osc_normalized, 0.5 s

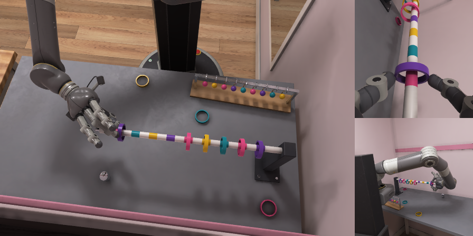R 571 -325 1005, 74 63 -25, 43 -15 89, 50, tips 0 -41 176, 30 106 170, 0 32 178, -30 105 170. Base. Camera 881 -191 1784, -37 7 -92, 20 98 0

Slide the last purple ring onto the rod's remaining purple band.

[0.222, 0.714, -0.024, -0.102, -0.283, 0.004, 0.54, 0.000, 0.000, 0.000, 0.000, 0.000, 0.000, 0.000, 0.000, 0.000, 0.000, 0.000, 0.000, 0.000, 0.000, 0.000]
